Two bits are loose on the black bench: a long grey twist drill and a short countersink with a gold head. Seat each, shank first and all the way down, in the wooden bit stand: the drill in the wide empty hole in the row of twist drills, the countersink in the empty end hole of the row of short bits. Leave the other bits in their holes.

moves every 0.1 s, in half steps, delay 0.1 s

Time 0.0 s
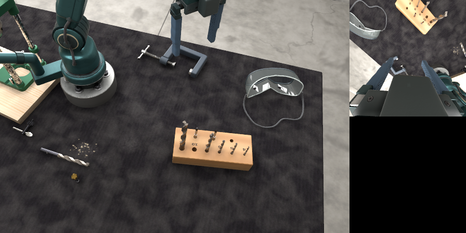C558 R518606362500600500413500451080

hold
R489504493502498502500
R474512483504496503494
R451524466507490509500
R431534453510484515489
R412542441515480520500
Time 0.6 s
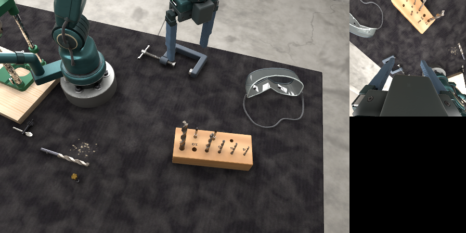C558 R511610357496600503415498447067

R398548433519474524494
R394548429522472527500
R394548429522468529493
R396548431522468529500
R398548431522468529494
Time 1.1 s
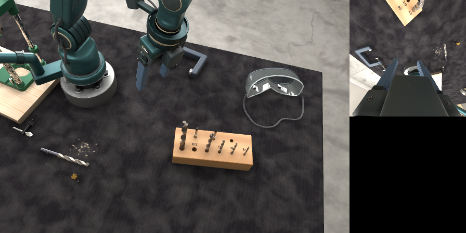C558 R491619343476596515428493431054

R398546431524468531500
R400546430524466531493
R398548433524466531500
R398552431522466531495
R396556431522466531500
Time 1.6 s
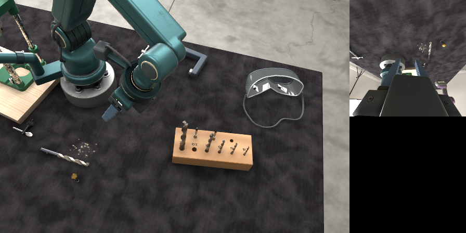C558 R470629330453585524447494415036

R396562431522468529496
R399568435520470528500
R406574442517472524500
R422574458513478521500
R442568473508484513500
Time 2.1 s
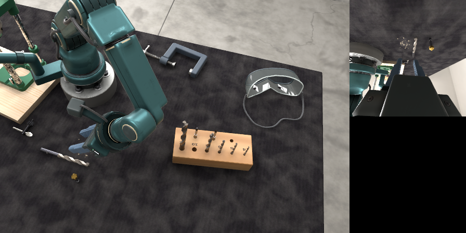C558 R450643318434571524465499406032

R466552484505490507500
R483530492
R494514497
hold
hold
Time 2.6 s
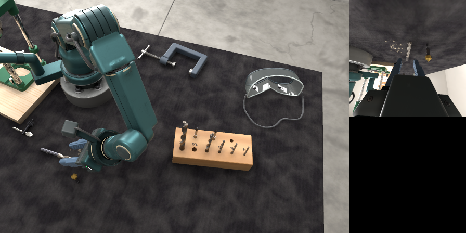C558 R446650316431568523469501405032

hold
R496516503500500500496
R490530503500500502490
R489538506
R488536504
R492526503
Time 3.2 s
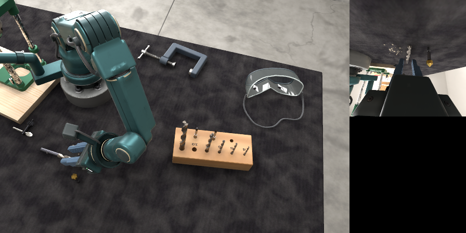C558 R444654316430568523469500405022

hold
hold
R500500500498498498478
R500500500
hold
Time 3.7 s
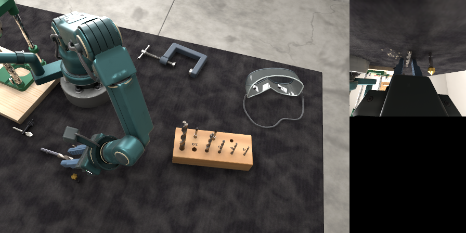C558 R443656317430568522470500405010

R500500500500500500500
hold
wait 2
R500480500
R500458500498502498500
R500430500491506493500
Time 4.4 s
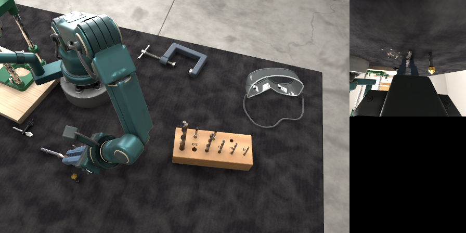C558 R443655317430568522470500405009

R500408500484512488500
R500390500477516481500
R502380502473520477500
R509380505471522476500
R521386505468522474500
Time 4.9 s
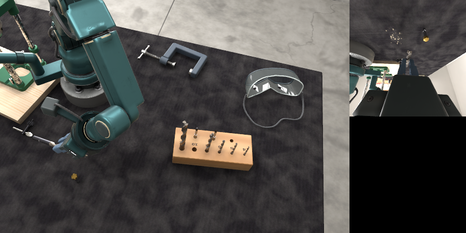C558 R444635317441579518460491409009

R539400507468524474500
R558416509468524472500
R574432510468524472500
R584444511468522472500
R588454511468522472500
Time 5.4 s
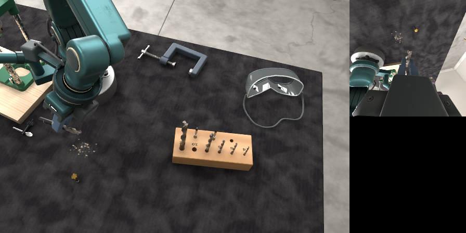C558 R454616318460591506443480420009

R590462512470522472500
R592466512470524472500
R592470512468524472500
R594472510468522470500
R592472510468522470500
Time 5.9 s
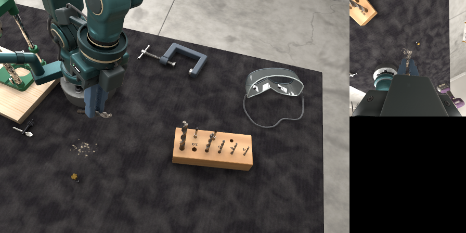C558 R473609320477597489427476436009

R594472510468522470500
R594472510468524472500
R596474512468524470500
R598472511468524470500
R600472511468522470500
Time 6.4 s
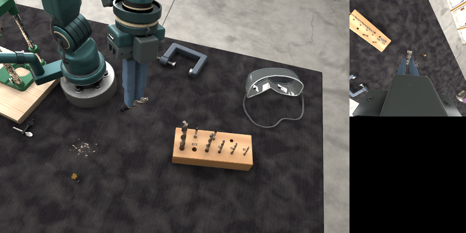C558 R492603322493595468414478454009

R602472509468522472500
R604476509470522472500
R603482505470520474500
R589496498475518475500
R571516491477514479500
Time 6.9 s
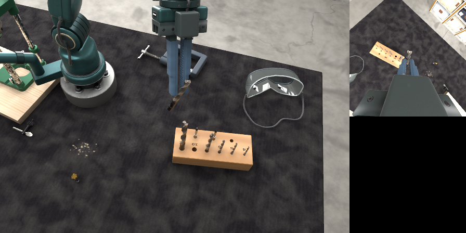C558 R513598324504585448405487472009

R546544482479514481500
R525572477479514481500
R510596481480514483500
R503608490484512484500
R500604498
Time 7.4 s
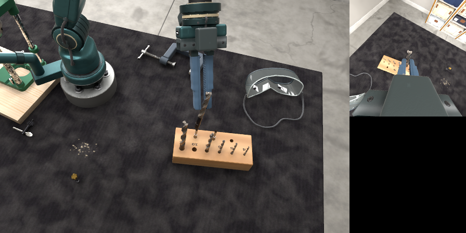C558 R521610320509575435401497484009

R500590502497504494500
R498570502
R498552500
R498532500
hold
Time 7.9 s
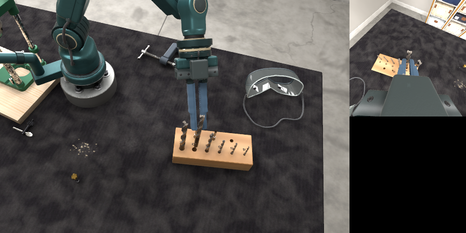C558 R521626320510573432401500486009

hold
hold
hold
R500504500
R500510502
R500512502
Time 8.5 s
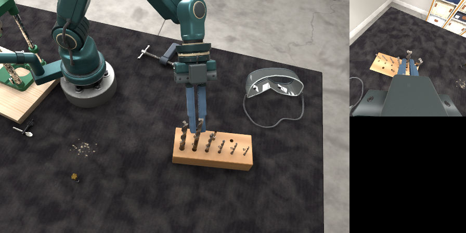C558 R520628320510573433401500486009

R500514502
R500514500
R500514500
hold
hold
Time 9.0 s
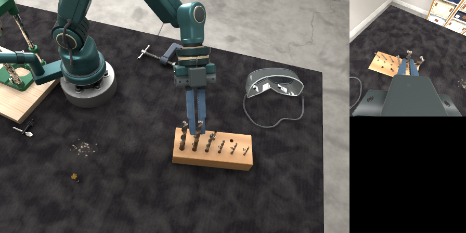C558 R520631320510573433401500486009

hold
R500500500
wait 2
R500510500
R500520500
R500528500
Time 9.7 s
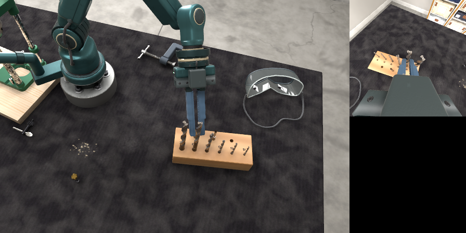C558 R521632320510573433401500486009

R500532500
R500528500
R500524500
hold
hold
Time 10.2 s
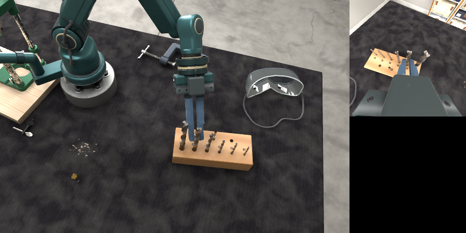C558 R521638320510573433401500486009

hold
hold
R500502500500500500510
R500502500500500500509
hold
hold
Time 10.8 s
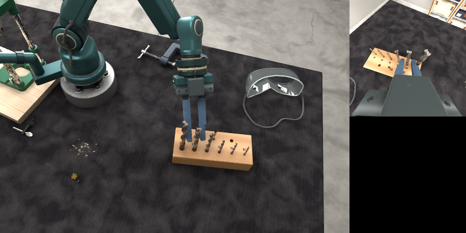C558 R521638320510573432401500486018

R498498502
R499482508
R496462517
R496434529502498500500
R489414538504496501500
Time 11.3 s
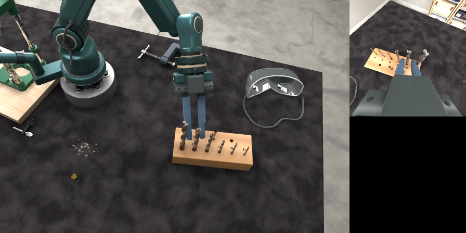C558 R520634322510573432401500486018

R472400532508494503500
R452396518511492505503
R426404492513490506500
R409418470515486506503
R396436449517486506500
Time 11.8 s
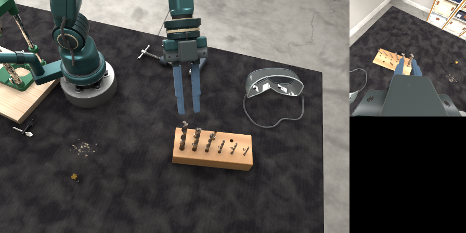C558 R512614325512578438402499481022

R389450438517486506500
R383472435517484508500
R379494437517484508505
R376520444517484508500
R376542450517484508500
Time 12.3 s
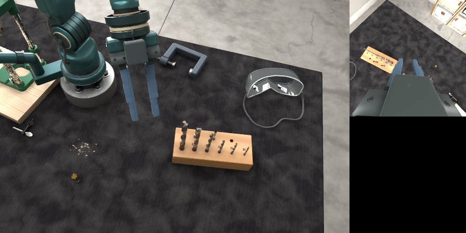C558 R489607313515586451405499469027

R379562457517484508500
R382576463517486508503
R387588466517486508500
R393596470517488508500
R408604474515490508500
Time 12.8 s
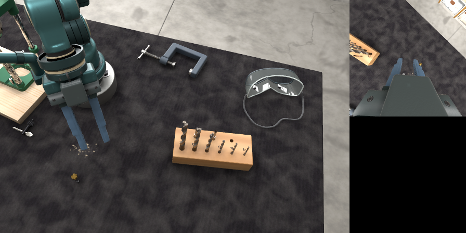C558 R465621306516592464409500458030

R422606478513492506500
R445598483509494505500
R466580488507496505500
R483552494
hold
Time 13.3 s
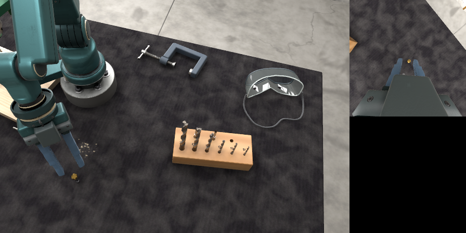C558 R453640302515595472412501453030

hold
hold
R500502500500500500500
hold
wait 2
R500514500
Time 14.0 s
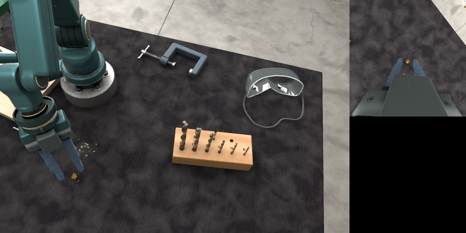C558 R453642302514595473412500453030

R500526498500500500496
R500538498
R502540498
R502536498
R502530498
